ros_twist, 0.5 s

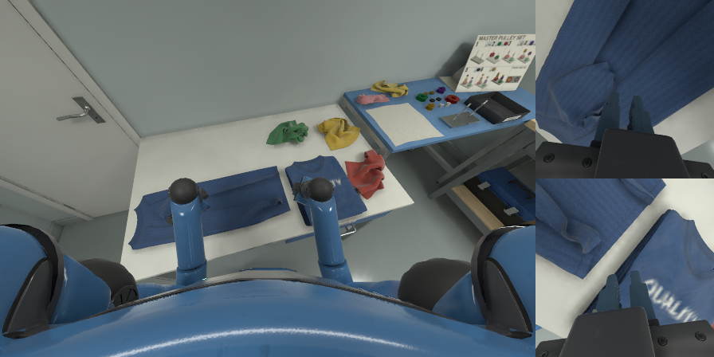R 457 -124 915, 45 12 -88, 85 -37 38, 16. L 394 268 916, 24 15 -96, -69 -67 -27, 16. Base. Head 0 57. Camera 100 1 1572, 54 0 -84, 0 -100 0

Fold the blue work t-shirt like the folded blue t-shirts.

right_twist: {linear: {x: -0.010, y: 0.010, z: -0.001}, angular: {x: 0.07, y: 0.04, z: -0.17}}
right_gripper: {position: 0.040}
left_twist: {linear: {x: 0.056, y: -0.036, z: 0.000}, angular: {x: -0.08, y: -0.06, z: 0.18}}
left_gripper: {position: 0.040}
cmd_vel: {linear: {x: 0.000, y: 0.000}, angular: {z: 0.000}}
head: {pan: 0.00, tilt: 0.00}
